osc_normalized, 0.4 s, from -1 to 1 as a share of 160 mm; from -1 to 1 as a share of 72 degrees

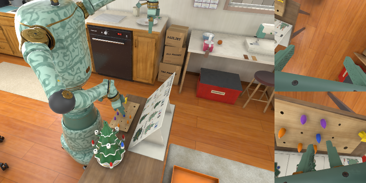R 409 -176 67, 32 12 -94, -30 95 1, 28. L 517 230 429, 0 0 -100, 0 100 0, 110. Base. Camera 585 -862 824, -10 75 -65, 99 15 2

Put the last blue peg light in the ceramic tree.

[0.046, -0.001, -0.170, 0.000, 0.000, 0.000, 0.50, 0.000, 0.000, 0.000, 0.000, 0.000, 0.000, -1.00, 0.000, 0.000, 0.000]
